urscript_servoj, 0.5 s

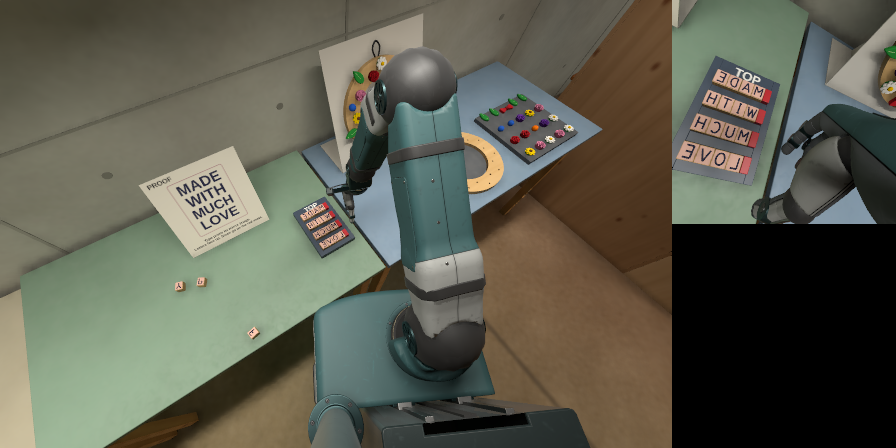R joints -9 44 117 8 5, 481 84 154, -44 -2 -90, 90 8 -44, 39, tips 15 10 124, 15 85 125, 7 43 74. Torso joints 831. Base. Camera 5 168 945, 48 -4 -87, -8 -100 0
servoj([-0.1546, 0.7671, 2.0357, 0.1443, 0.0788])
rq_move(151)
set_thumb([0.015, 0.010, 0.124])
set_index([0.015, 0.085, 0.125])
set_middle([0.007, 0.043, 0.074])
set_torso([0.831])
set_base([0.000, 0.000, 0.0000])

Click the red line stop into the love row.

servoj([-0.1295, 0.8332, 1.8727, 0.4283, 0.2358])
set_thumb([0.015, 0.009, 0.125])
set_index([0.015, 0.085, 0.126])
set_base([0.000, 0.000, 0.0003])
